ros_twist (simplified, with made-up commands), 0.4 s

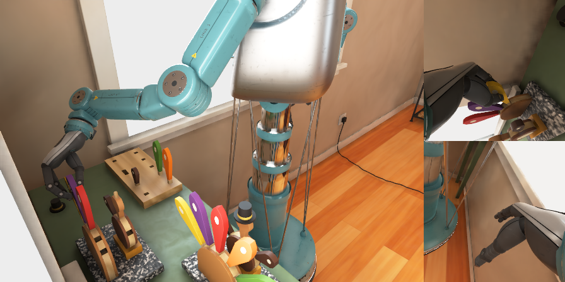R 21 -310 692, 0 0 -100, 96 29 0, 96, tips 15 -12 123, 21 106 124, 4 106 125. L 369 573 895, -56 39 -73, -52 -85 -5, 8, tips 16 -34 125, 21 -55 126, 4 -57 125. Base. Camera -123 963 1336, 30 -81 -50, -94 -34 -2

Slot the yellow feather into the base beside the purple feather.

right_twist: {linear: {x: 0.000, y: 0.000, z: 0.000}, angular: {x: 0.00, y: 0.00, z: 0.00}}
right_gripper: {position: 0.096}
right_thumb: {thumb_x: 0.000, thumb_y: 0.000, thumb_z: 0.000}
right_index: {index_x: 0.000, index_y: 0.000, index_z: 0.000}
right_middle: {middle_x: 0.000, middle_y: 0.000, middle_z: 0.000}
left_twist: {linear: {x: -0.014, y: 0.009, z: -0.012}, angular: {x: 0.00, y: 0.00, z: 0.00}}
left_gripper: {position: 0.000}
left_thumb: {thumb_x: 0.000, thumb_y: 0.003, thumb_z: 0.001}
left_index: {index_x: -0.001, index_y: -0.003, index_z: 0.000}
left_middle: {middle_x: 0.000, middle_y: -0.001, middle_z: 0.002}
cmd_vel: {linear: {x: 0.000, y: 0.000}, angular: {z: 0.000}}
